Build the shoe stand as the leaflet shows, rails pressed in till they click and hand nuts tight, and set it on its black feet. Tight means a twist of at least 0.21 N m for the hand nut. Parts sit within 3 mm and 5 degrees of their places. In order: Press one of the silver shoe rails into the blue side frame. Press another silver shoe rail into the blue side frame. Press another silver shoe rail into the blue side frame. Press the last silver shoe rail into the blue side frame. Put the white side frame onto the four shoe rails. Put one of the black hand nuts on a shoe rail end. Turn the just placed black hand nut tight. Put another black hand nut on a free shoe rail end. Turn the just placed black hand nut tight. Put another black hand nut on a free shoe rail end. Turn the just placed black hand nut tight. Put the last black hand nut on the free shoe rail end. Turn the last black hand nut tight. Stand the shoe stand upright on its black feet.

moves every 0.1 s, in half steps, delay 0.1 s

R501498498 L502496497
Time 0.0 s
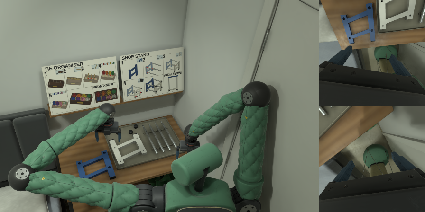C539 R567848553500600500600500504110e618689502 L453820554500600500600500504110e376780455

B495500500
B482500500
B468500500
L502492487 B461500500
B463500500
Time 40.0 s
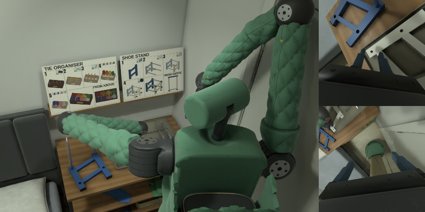C539 R568751535500600500600500504110e618591483 L475874582455586475540544580038e415763527

L609508561477516460500e569532551
L611506565478516459500e574534551
L608506566478516459500e582536551
L610506567480518460500e590538550
L608506566481520458500e597540547
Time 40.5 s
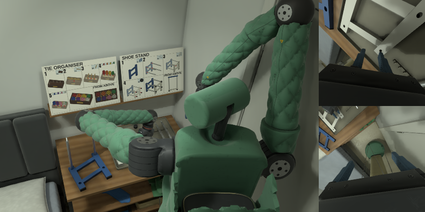C539 R568751535500600500600500504110e618591483 L505876600484590460568540562038e434772540

L605504563482518457500e604542545
L602504564482518457500e612542541
L596506559484518458500e621544538
L588506553487516458500e620540533
L574506545490512460500
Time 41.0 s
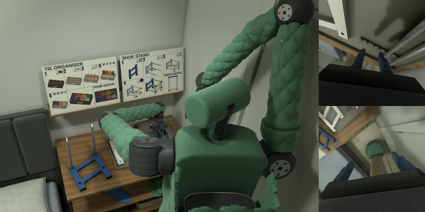C539 R568751535500600500600500504110e618590483 L532878618512583445589516543038e462781550

L550510530492510467500
L531512516496508475500
L515512504498504486500
L504508498
L501504498
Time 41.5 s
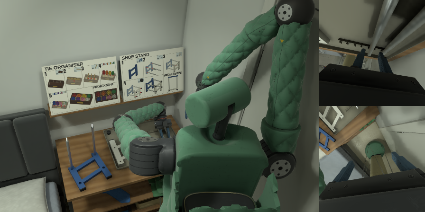C539 R568751535500600500600500504110e618590483 L540882623524576440593500538038e475787552

hold
hold
hold
hold
hold
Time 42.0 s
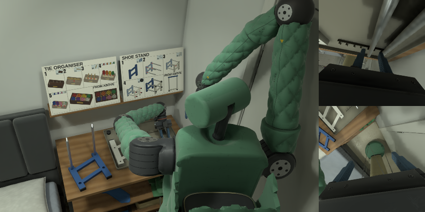C539 R568751535500600500600500504110e618590483 L540882623524577440593500538038e475787552

hold
L499496494
hold
hold
hold
L502510497
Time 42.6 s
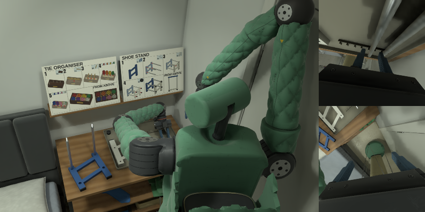C539 R568751535500600500600500504110e618590483 L539882623524577440593500538038e475787552

L501524496
L502528494
L501524496
L501514496
hold
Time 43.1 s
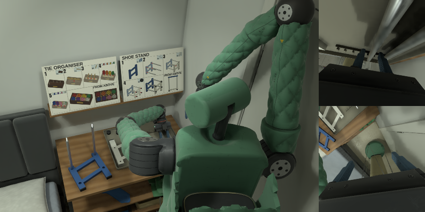C539 R568751535500600500600500504110e618591483 L539889622524576440593500538038e479790551

hold
L501496498500500500462
hold
L502496497
hold
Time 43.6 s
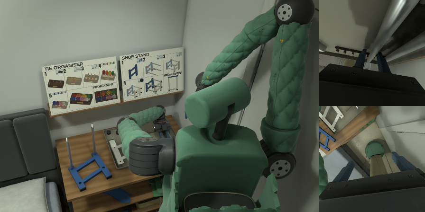C539 R568751535500600500600500504110e618590483 L539889623524576440593500538016e480790551

hold
hold
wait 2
L501492496
L501486496
L500472497
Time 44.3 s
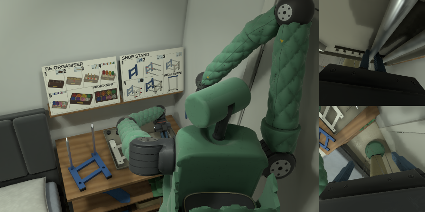C539 R568751535500600500600500504110e618591483 L539888622524576440593500538015e478790551

L496460495502500501500e491484508
L480460480503496510500e460480500
L459466464504490518500e434480491
L442468451506486529500
L424468441507484538500
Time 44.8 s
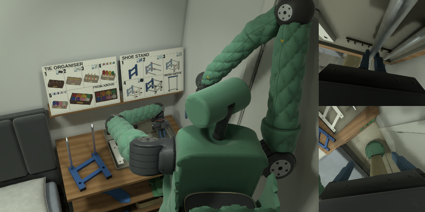C539 R568751535500600500600500504110e618591483 L531880615517581444589511544015e458783548

L417468438510482540500
L407468433512480544500e409458472
L407466433512480544500e418454473
L405466434514480545500e423454470
L402466434518480546500e428458466
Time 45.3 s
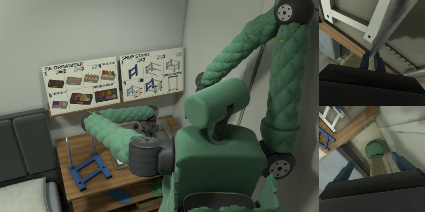C539 R568751535500600500600500504110e618591483 L506872598492589456570537562015e431771538

L400466433519480544500e432462461
L401468436520480543500e439464462
L396470435524482545500e441466459
L398470439528484543500e445468456
L401472439529486542500e446472452
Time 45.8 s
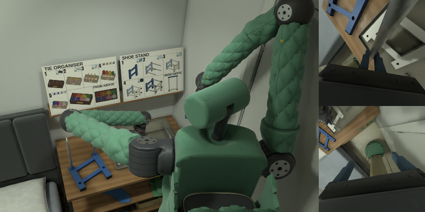C539 R568751535500600500600500504110e618591483 L477864581462588473540543581015e411759525

L400474440532486541500e448476449
L403478443536488539500e452480447
L405482444540490537500e455484444
L408488446544492535500e458488443
L422496457542494531500
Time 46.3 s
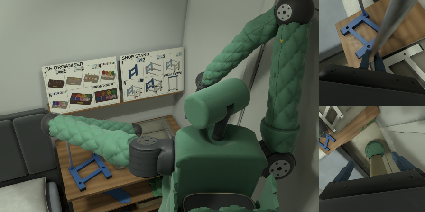C539 R568751535500600500600500504110e619591483 L450860566435576496518520596015e396753508

L436504465538494526500
L464516478527496518500
L483524490519498512500
L497518498
L500510497
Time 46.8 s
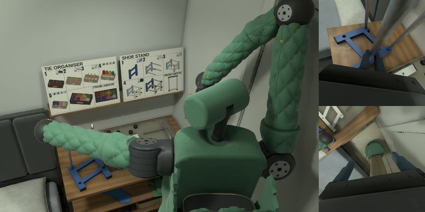C539 R568751535500600500600500504110e619591484 L440864561424564510513500599015e394757503

hold
hold
L502496497
hold
hold
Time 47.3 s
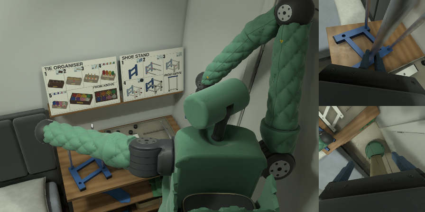C539 R568751534500600500600500504110e619591483 L440865561424564510513500599015e394757502

hold
L504496501
hold
hold
hold
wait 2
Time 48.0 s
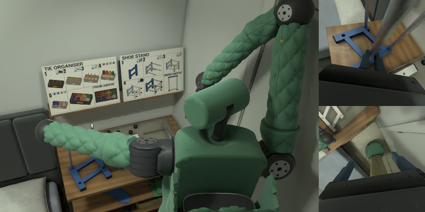C539 R568751535500600500600500504110e619591483 L440865561424564510513500599015e394757503

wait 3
L501498498
L500500497
L500502497
L501504496e506500509
L502506497
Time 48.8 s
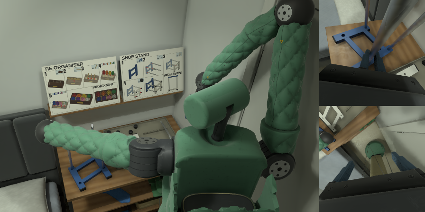C539 R568751535500600500600500504110e619591484 L440866561424564510513500599015e394757503

L503506500
L503506500
L501506498
L501506498
L502506497
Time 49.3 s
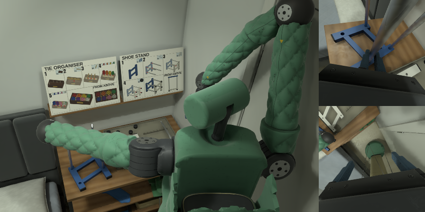C539 R568751535500600500600500504110e619591484 L440869561424564510513500599015e395758504

L502508497
L502506497
L501508498
L501512498
L500514497
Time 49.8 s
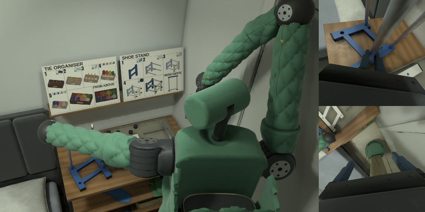C539 R568751534500600500600500504110e618591484 L440870561424564510513500599015e396760504

L501498498500500500500
hold
hold
hold
hold
